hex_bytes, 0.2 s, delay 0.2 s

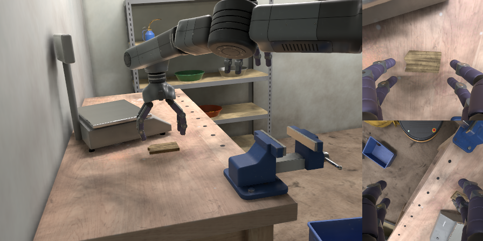R 222 170 1147, 0 100 0, -73 0 -69, 151, tips 22 -87 176, 22 87 176, -22 87 176, -22 -87 176. L -91 378 1109, 1 100 -1, 97 -1 22, 118, tips 22 68 176, 22 -68 176, -22 -68 176, -22 68 176. Camera 447, -2 29 96, 100 6 0

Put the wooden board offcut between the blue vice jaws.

8007FF8008008008000008008008008008008008008008008008008008007FB816800800800389800800800800800800800800800800800800
